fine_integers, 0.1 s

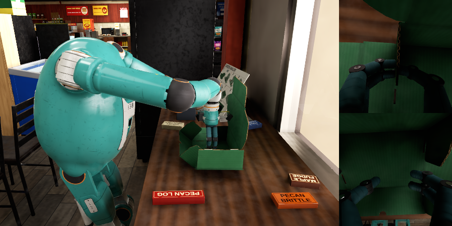R 462 -62 65, 1 -1 -100, -1 -100 1, 57, tips 0 -39 138, 12 37 139, -12 33 134. L 509 105 28, 43 0 -90, 0 -100 0, 0, tips 0 9 129, 12 -6 129, -12 -5 131. Base. Camera 323 -1041 527, -2 95 -32, 100 2 -1
46186,-6209,6509,31315,-106,109,5692,0,-3939,13807,1151,3662,13882,-1151,3263,13389,50852,10547,2784,-30613,-35,-6884,0,0,925,12875,1151,-571,12941,-1152,-515,13128,0,0,0

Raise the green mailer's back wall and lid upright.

45433,-6442,9809,31310,-110,3,3749,0,-2892,12984,1151,2662,13082,-1151,2263,13089,50759,10507,2085,-30653,37,-6655,0,0,-807,11532,1152,992,12081,-1152,1285,11628,-1,2,1
